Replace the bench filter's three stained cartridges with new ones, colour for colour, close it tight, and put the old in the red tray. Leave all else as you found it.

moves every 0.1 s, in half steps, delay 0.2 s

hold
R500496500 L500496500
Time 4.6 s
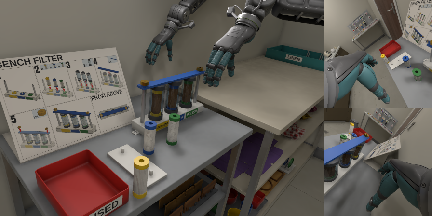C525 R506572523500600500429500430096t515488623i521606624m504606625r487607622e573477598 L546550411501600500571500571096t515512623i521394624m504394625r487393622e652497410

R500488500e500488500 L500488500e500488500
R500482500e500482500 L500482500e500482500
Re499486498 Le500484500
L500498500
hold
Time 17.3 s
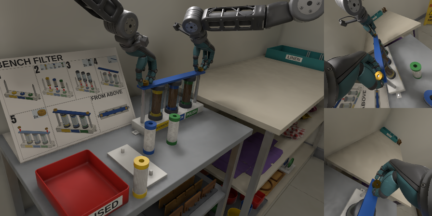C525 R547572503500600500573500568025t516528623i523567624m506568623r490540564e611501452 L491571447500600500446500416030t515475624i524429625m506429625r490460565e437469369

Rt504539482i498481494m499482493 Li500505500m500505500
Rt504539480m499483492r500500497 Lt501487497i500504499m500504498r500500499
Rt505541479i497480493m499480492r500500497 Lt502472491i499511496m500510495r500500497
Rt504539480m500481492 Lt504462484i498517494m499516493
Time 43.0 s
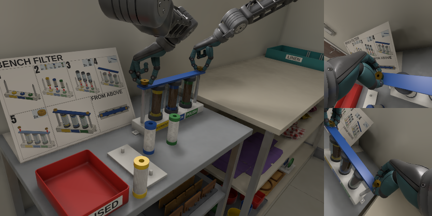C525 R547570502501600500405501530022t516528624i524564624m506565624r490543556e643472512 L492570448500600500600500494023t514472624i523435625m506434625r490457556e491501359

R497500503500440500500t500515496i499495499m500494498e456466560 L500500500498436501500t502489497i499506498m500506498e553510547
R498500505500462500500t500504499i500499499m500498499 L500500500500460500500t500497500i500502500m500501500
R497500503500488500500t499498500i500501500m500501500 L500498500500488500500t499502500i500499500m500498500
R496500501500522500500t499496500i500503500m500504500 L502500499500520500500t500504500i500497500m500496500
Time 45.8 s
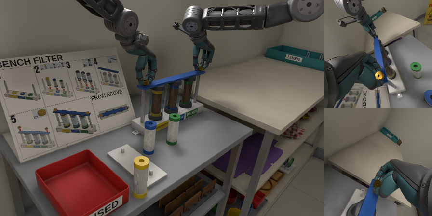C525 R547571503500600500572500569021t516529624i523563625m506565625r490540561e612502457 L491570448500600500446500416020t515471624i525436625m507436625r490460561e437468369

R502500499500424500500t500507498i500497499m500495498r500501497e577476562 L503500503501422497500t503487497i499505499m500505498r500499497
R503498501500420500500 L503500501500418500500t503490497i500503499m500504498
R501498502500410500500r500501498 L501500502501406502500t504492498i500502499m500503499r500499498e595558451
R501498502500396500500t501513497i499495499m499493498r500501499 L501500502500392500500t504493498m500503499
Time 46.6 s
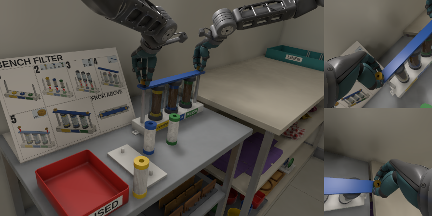C525 R547571503501600500462500593021t516528624i524563625m506565625r490543556e639489484 L492570448501600499558499419022t514473624i524435625m506436625r490458556e468489349

R499498504498388501500t501523492i499490497m500488495 L503498501498386501500t505477492
R499498504498398501500t501521493i499491498m500489496 L501498502498396501500t505480494i498511497m499510496
R498498505498408501500t500517495i499494499m500492497 L503500501498404501500t504483495i499508498m499508497e591524565
R498498505500420500500t499515496m500493498 L503500501498416501500t504485496i499507498e563516563
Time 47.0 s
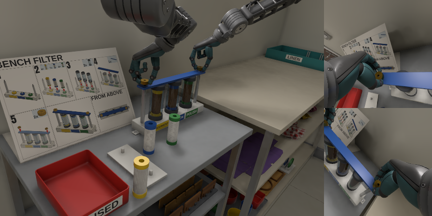C525 R546570502500600500407500537020t516528624i523563625m506564625r490543556e644473509 L492570448501600500599499485021t515471624i524435625m506436625r490457556e492500356

R498500505500430500500t499512497i500496499m500494498e453460572 L503498501500428500500t503488497i499507498m500506498
R498500505500452500500t499506498i500498499m500497499 L503498501500448500500t501495499i499503499m500503499
R496498508500476500500t500501500i500501500m500500499 L503500501500472500500t499500500i499500500m500501500
R495500504500506500500t500498500i499502500m500502500 L502500499498504501500t500502500i500498500m500498500
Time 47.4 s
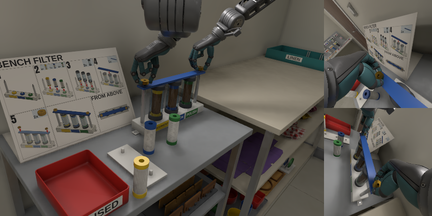C525 R546570502500600500401500483022t516527624i524563625m506565625r490543556e636463526 L492570448500600501592500539021t515471624i524434625m505435625r490457556e507504368

R495500504500534500500t499497500i500504500m500504500e525520468 L502500499500534500500t500504500i500496500m500497500
R497500499498556501500t498494499i500508500m500508500r500499503 L500500500500554500500t501508500i500493500m500493500r500501503
R496500499501570502500i500508500r500499505 L498500501500568500500t500506500i500494500m501493499r500502506
R498500501501578502500t499497500i500505500r500499505e537548419 L500500500501578502500i500498500r500502506e422484447
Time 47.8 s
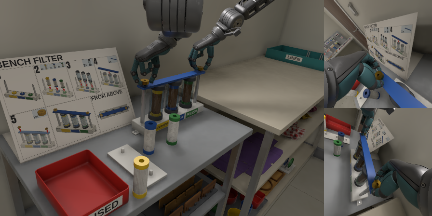C525 R546570503500600500400500493029t516524624i523567625m506568625r490543556e636463526 L492570448500600500595500530029t515474624i524430625m505431626r490457556e507504368

R498500501501588502500i500501500r500499505 L499500496503586501500t500501500m501499500r500501505
R497500503501602502500r500499504 L497500499502600499500r500501504
R498500501500612500500t500501500r500498504e502578374 L500500500500612500500e385452450
R500502500502618499500 L499500498500616500500m500501500
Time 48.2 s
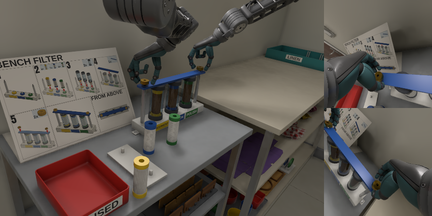C525 R546570503500600500412500548039t515520624i523573625m506573625r490542563e644472511 L492570448500600500597500475038t515479624i524426625m506426625r490459564e493501358

R496500501503618501500e457580362 L496500501502618499500r500500501
R499502498502620499500 L498500501502618499500
R498500501500616500500e418566376 L498500501502614499500
R499500498500606500500 L498498501501606497500
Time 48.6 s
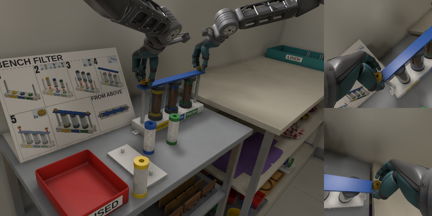C525 R547570503499600500474500597038t515520624i523573625m506574625r490540566e641487485 L492570448499600500547500412038t515480624i524426625m507427625r490460566e470491350

R497500499502596499500i500499500e411542423 L499498503501596497500t500499500i500501500m500501500
R497502497500588500500t500504500i500495500m500496500e413534446 L499500503500588500500t500495500i500505500m500505500
R496500499500584500500 L497500503500582500500i500505500e423444581
R497500499500560500500t500504500i500495500m500496500 L495500504500560500500t500496500i500505500m500505500
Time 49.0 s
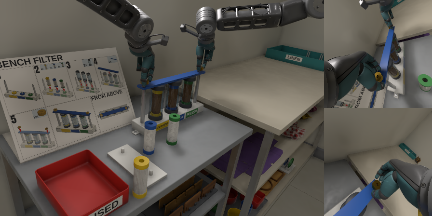C525 R548571503500600500545500589037t515520624i523572625m506573625r490540566e625498463 L492570447500600500478500403036t515479624i524427625m507427625r490460566e449478355

R497500497499530498500t500504500i500496500m500496500 L497498503501530497500t500496500i500505500m500505500e475478537
Rm500496500 L503500501499508498500
R500500500500500500500t500504500m500497500 Lt500495499i500502499m500502499
Rt501509498i500496499m500497499 L501500502t502486496i499506498m499506497r500500497
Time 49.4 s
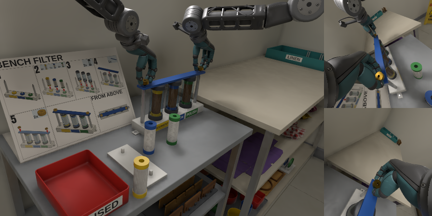C525 R547571503500600500573500568026t515526624i523566625m506568625r490540566e612502457 L492570448500600501446500416025t515474624i524434626m506434625r490460566e438470367

Rt502523493i499488497m500490496r500501498 Lt503478493i499509497m499510496
Rt504533486i498483494m499484493r500500497 Lt503478493i499509497r500500497
Rt503527489i498486495m499486494r500500497 Lm500510496r500500497
R501498502500482500500t502524491i498487496m500486495r500500497 L503500503500482500500t502479493r500500497e514514480
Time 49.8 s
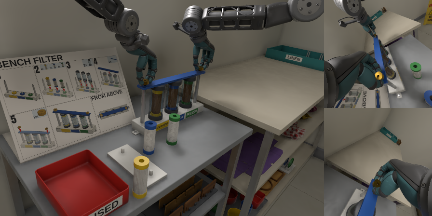C525 R547571503500600500573500568020t516529624i524564625m506566625r490540565e612502457 L492570447500600500446500416021t515472624i524437625m506435625r490460563e438470367

R501498502500454500500t501521492i498488496m500487495r500500497 L503500503500454500500t502480494i498507498m500509497r500500497e539534448
R501498502500432500500t501518494i498490497m500490496r500500497 L503500503499432498500t501481494m500508497r500499497
R501498502499420498500t501515496i498492498m500492498r500501497e578474564 L503500503499420498500
R501498502499414498500t500512497i499494498m501494498r500501497 L501500502500414500500t503482494i499506498m500507497r500499498
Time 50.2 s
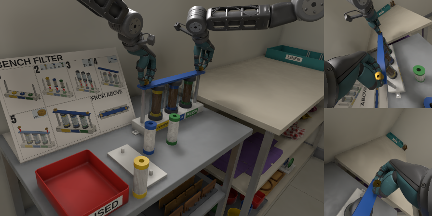C525 R547571503500600500558500581020t516529624i524563625m506565625r490540561e616501459 L492570447500600499463499407021t514472624i523437624m506435625r490460560e441473363

R501498502500408500500t500508498i499495499m501496499 L501500502501404502500t503483495i500505498r500499498e601558449
R498500501500396500500t500507499i500498500m500497499r500501498 L501500502501392502500t503484495
R499498503500386500500t500506499m500497499e571432623 L501500502501384502500t503484495r500499499
R501498502498382501500r500501500 L501498502500380500500e630564507
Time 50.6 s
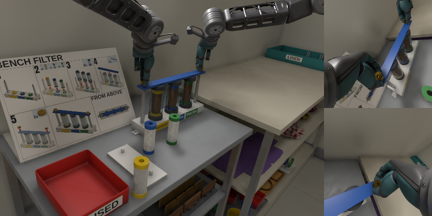C525 R547570503500600500500500600021t515528624i523563625m506565625r490541557e632495473 L492570448500600499523499403021t514472624i524437624m507435625r490458557e459484350

R499500503497384499500t500506499i500498499m500498499 L501498502500378500500
R499500503499384498500t499505499i500499499m500499499r500500502 L501498502501378502500e631554547
R499500503500388500500t499504499 L500500500499384503500
R499500503498398501500t501506499r500499502 L500500500498396501500
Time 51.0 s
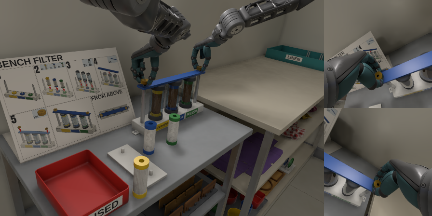C525 R546570503501600500427500568022t515527625i524563625m506565625r490542557e643480498 L492570448501600500587499451021t515471623i524436624m507434625r490458556e484496350

R499500503497408499500t501510498i499497500m500496499r500500501 L502500499498406501500e579522567
R499500504498424501500t501515496i499494499m500493498r500500499 L502498499498420501500
R498500505498438501500t501514496r500501498e462466560 L502498499498434501500i498508498m499509497r500499499
R497500503498446501500t500512497i499496499m500495499r500501498 L502500499500444500500
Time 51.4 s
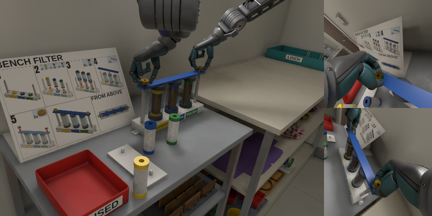C525 R546570502501600501400501504022t515527624i524563625m506565625r490542559e640467519 L492570448500600500598500519021t515471623i524436624m507434625r490458556e505503362

R497498503500454500500t500509498i499497499m500496499r500501498e458472549 L502498499500452500500
R498492505500472500500t500507498m500497499 L502492499500470500500
R497486503t499505499i500498499m500498499r499500500 L502486499
R495480504t499504499r500499502 L502480499t500489497i499507498m500508497
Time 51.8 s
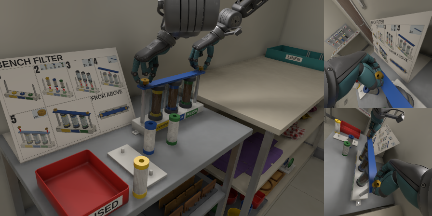C525 R546570502500600500405500469021t516528624i524563626m507565625r490543556e633460531 L492570448500600501585500553021t516471623i523435625m506434625r490457555e514504371

R496478501 L502478499t499490498i499506499m500507498e494500500
Rt500507498m499496498 L500486500t499491498i499505499m500506498
R497494499t501509498i499497499m499495498
Rt501510497i499496499r500501499 Lt500487497
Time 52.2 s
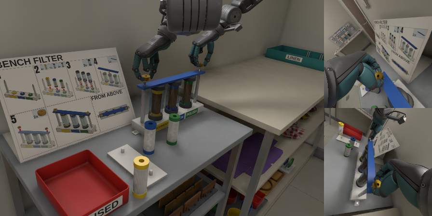C525 R546566503500600500405500467022t515527624i524563625m507566625r490542558e632457533 L492566448500600500584500554021t515472624i523436625m506435625r490457555e515504372

Rt501513497i499494499m500493498 Lt501485496i500506498m500507497
Rt501514496i499493498r500501498 Lt501484495i499507498m500508497
R500500500t501515496m500492497 Li499507498
Rt501513496i499494498m500493497 Lt501482495i499509498m500511497
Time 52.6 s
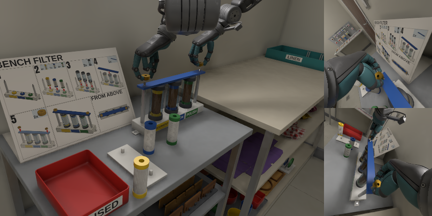C525 R546566503500600500405500468021t515528624i524563625m506566625r490543557e632457533 L492566448500600500584500554021t515472624i524436625m506435625r490457555e514504372

Rt501511497i499495498 L498500501
Ri499496499m500494498
Lt500484495i499507498m500509496
Rt501513497i499495499 Lt500487496i499505498m500507497
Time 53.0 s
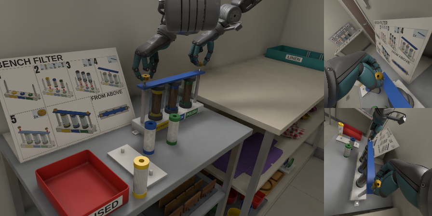C525 R546566503500600500405500468021t515528624i524563625m506565625r490543556e632457533 L492566448500600500584500554020t515472624i524437625m506435626r490457555e514504372

Ri499494498m500493497 Lt500490498i499504499m500506498
R499500498t500512497 Lt500492498i499503499m500505498
R507500489500502500500t500511498i499495499m500494498 L494490494500504500500t500491498
R520500474500508500500t500510497i500496499m500495498 L483478483500510500500t500491498
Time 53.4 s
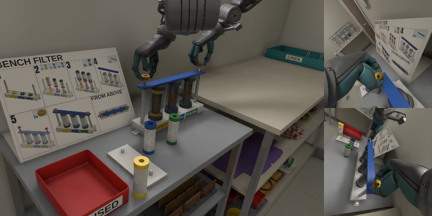C525 R546566503500600500405500468021t516528624i523563625m506565625r490543556e632457533 L492566448500600500584500554021t514473624i524437625m506435626r490457555e514504372

R537508455500516500500 L469472466498518501500
R549520442500522500500t500508498i500497499m500496499e551522446 L459476455498522501500
R551530435500526500500t500507498e549528440 L453488451500526500500
R543546442501530502500t501509498m500495498 L459520455500528500500
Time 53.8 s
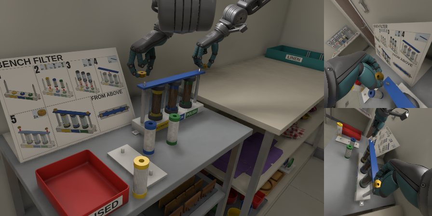C525 R551567497500600500403500475021t515528624i524563625m506566625r490543556e637458529 L487562444500600500588500547022t514473624i524437625m506435625r490457555e511504367

R533564454501534502500i499496499m500494498 L466552465500530500500t501490498m500506498
R527586467500536500500t501510498 L477576476500532500500
R520600478500536500500 L484588485500536500500e460488478
R513610483500534500500 L490602489500538500500e461492491
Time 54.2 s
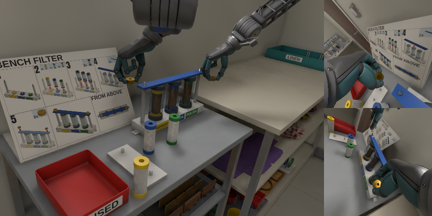C525 R559577486499600500400499497021t515528624i524563625m507565625r490543556e646467514 L480567436500600500596500528022t515473624i524437625m507435625r490457555e503501355

R510612486500532500500 L490610491502540499500e465496502
R508610487502532499500t501508498 L491614493502540499500e472502510
R508602487502528499500i499497499m500496498 L492614490502538499500e478506521
R506578487500522500500t500507498 L492608490500536500500t500491498m499505498e482508528
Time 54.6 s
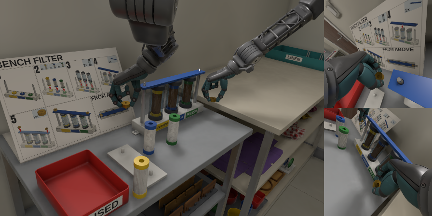C525 R562600483500600500402500521021t515528624i524563625m507566625r490543556e646482488 L477588433500600500600500502022t515473624i524437625m507435625r490457555e495499353

R504552494500512500500 L494594494500532500500e488508532
R502534499t500508498m499495498 L496568499502522499500
R498528501502502499500t501512497i499495499m499494498 L499546498502512499500
R497516499t501514496i499494498m500493497 L499532498
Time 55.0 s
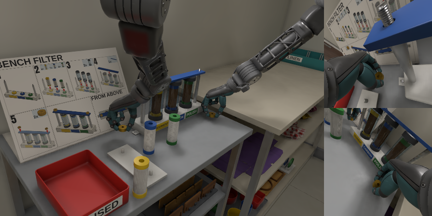C525 R564614481500600500406500534021t515528624i524563625m507566625r490543556e637492464 L475609432500600499598500478022t515473624i524437625m506435625r490457555e492501358

R498506501t501510498i499496499m500495499 L500528500500502500500t500493499i500502500m500504499
R501502502t501503500i500499500m500499500 L501516502t500498500i500501500m500501500
Rt500498500i500502500m500502500 Lt500501500i500499500m500499500
Rt500496500i500504500m500504500 Lt500503500i500496500m500496500
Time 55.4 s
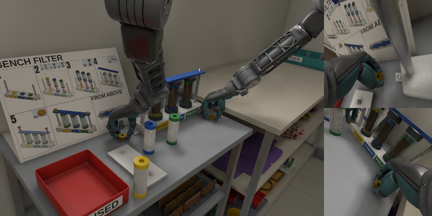C525 R564617481500600500406500534021t515528624i523563625m506565625r490543556e633493459 L475616432500600500597500474022t515473625i524436625m506435626r490457555e492502362

Rt500494500i500507500m500506500 Lt500505500i500494500m500494500r500500501
Rt500494500i500508500m500505500r500498504 L500500500t500505500i500494500m500494500r500502505
Rt500494500i500508500m500502500r500499505 Lt500502500i500496500m500497500r500501505
Rt500494500i500507500r500499505 Lr500501505
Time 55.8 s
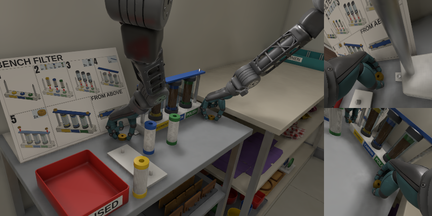C525 R564617481500600500406500534029t515525624i523568625m506571625r490543556e633494459 L475616432500600500597500474031t515477625i524431625m506430626r490457556e493502363

R501498502t500491500i500510500m500504500r500499505 L500496500t500504500i500495500m500496500r500501505
R501484502t500491501r500499505 L500476500i500495500r500501505
R499464503t500496501r500499504 L500456500r500501504
R498436501t500501500i500498500 L500446500
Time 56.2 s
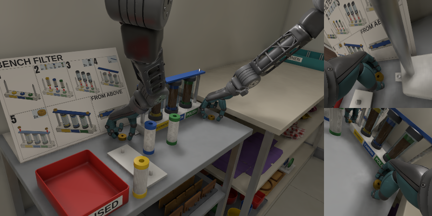C525 R564617481500600500406500534044t515517624i523578625m506574625r490541563e633494460 L475616432500600500597500474039t514480625i524426625m506426626r490459563e493502363

R500416500t500503500i500496501 L500450500
R504404499t500503500 L500468500
R501400497
R499400498
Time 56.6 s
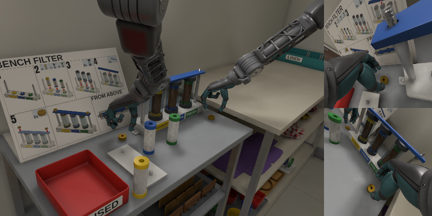C525 R564603481501600500406500534046t515516624i523577625m506576625r490540566e643487469 L475606432500600500597500474043t514482625i524424625m506424626r490460566e491500356

R500408500
R500430500
R500454500
R500478500
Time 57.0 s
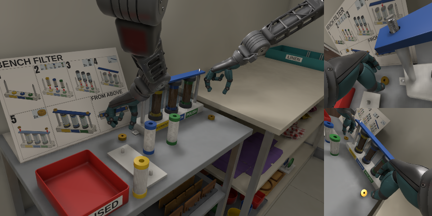C525 R564584481500600500406500534044t515517625i523576626m506576625r490540566e653476479 L475605432500600500597500474043t514482625i524424625m506424626r490460566e491500355

R500494500
hold
hold
hold
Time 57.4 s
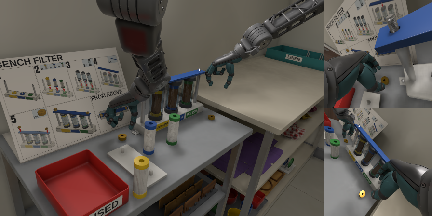C525 R564580481500600500406500534044t515517625i523576626m506576625r490540566e656473481 L475605432500600500597500474043t514482625i524424625m506424626r490460566e491500355

Rt500499500i500502500m500499500
Rt499492501i498510501m499489494
Rt499482501i495520501m499473476
Rt500475499i494523498m500473462
Rt501479497i496517496m499484463
Ri496508497m501495476
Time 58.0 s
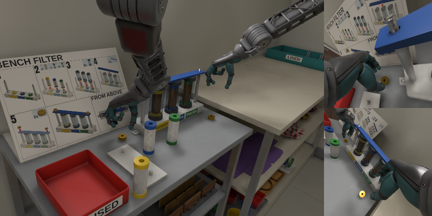C525 R564580481500600500406500534051t514509626i521589627m506561615r490540566e656473481 L475605432500600500597500474043t514482625i524424625m506424626r490460566e491500355

Rm501498490
Rm501499495
hold
hold
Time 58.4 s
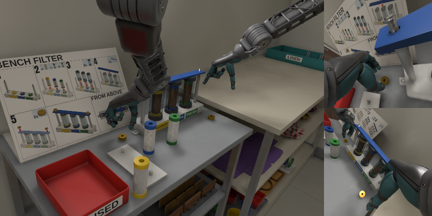C525 R564580481500600500406500534070t515488623i516602625m506544577r490540566e656473481 L475605432500600500597500474043t514482625i524424625m506424626r490460566e491500355

Ri500503499
hold
Lt501502500i500498501m500501499
Lt501508501i498490502m500513493
Lt500518501i495480501m499526477
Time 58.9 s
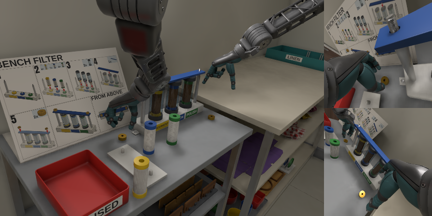C525 R564580481500600500406500534071t515488623i515604624m506544574r490540566e656473481 L475605432500600500597500474043t514482625i524424625m506424626r490460566e491500355

Lt500524499i493476498m500529459
Lt500521497i494482496m501517462
Lm501505479
Li498497499m500502493
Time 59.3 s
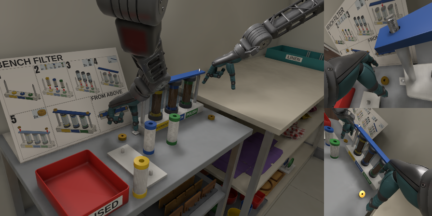C525 R564580481500600500406500534072t515488623i515605624m506544574r490540566e656473481 L475605432500600500597500474062t515505625i518399626m505455591r490460566e491500355

Lm500500495
hold
hold
hold
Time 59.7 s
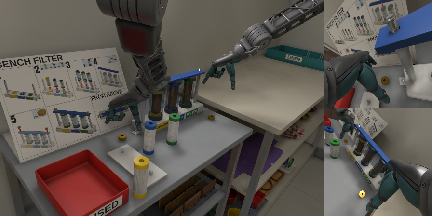C525 R564580481500600500406500534072t515488623i515605624m506544574r490540566e656473481 L475605432500600500597500474072t515512623i515394624m506457576r490460566e491500355

R499496503500502500500t500502501i500499500 L501498502t500497501i500501501
R493480511500508500500t500516501i500488501 L505484507500506500500t500484501i500512502e487496494
R485464524500516500500t500517499i500488501 L514464514500514500500i500512501
R469452545501528502500t500513497i500490498 L523438524500526500500t500488498i500514496
R456450562501536502500t500508492i500489488 L533418533500534500500t500492492i500512489
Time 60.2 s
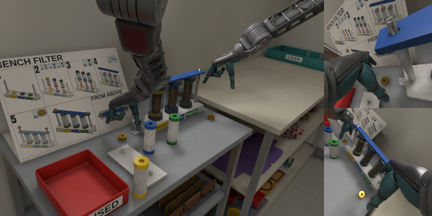C525 R563578482500600500407500536064t515493624i515600626m506544574r490540566e656473482 L476604432500600500596500473064t515507624i515399625m506457574r490460566e490500355

R446460574500542500500t500511485i500487482 L537406538500538500500t501489484i501513483
R445474579500540500500t501509493i500495496e467540497 L536402540500538500500t501491485i500504492e463480479
R452488568500534500500t499507498i500495500m500500498r500500498e465540498 L537404538500538500500t500496492i501503494e461480486
R463494551500524500500t499500498i500500498m500499500r500499500 L534408537502538499500t499499499i500501499e463482492
